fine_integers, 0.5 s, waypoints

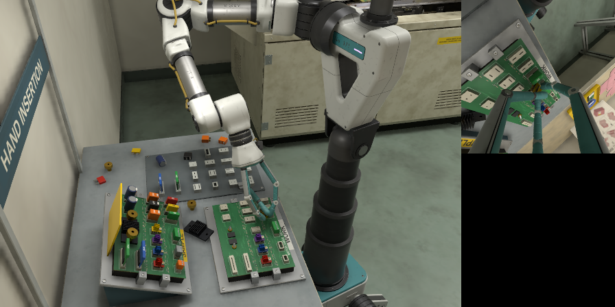R 320 69 62, -7 51 -85, -11 85 52, 14, tips 0 17 188, 11 4 201, -11 5 201. Base. Camera 758 748 892, -35 -71 -61, -89 45 -1
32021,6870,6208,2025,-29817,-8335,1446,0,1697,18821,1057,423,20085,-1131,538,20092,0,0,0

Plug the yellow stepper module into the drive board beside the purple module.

34157,2241,11119,7884,-30015,-6328,28,0,1704,18852,287,276,19870,-401,344,19876,-1,-3,1
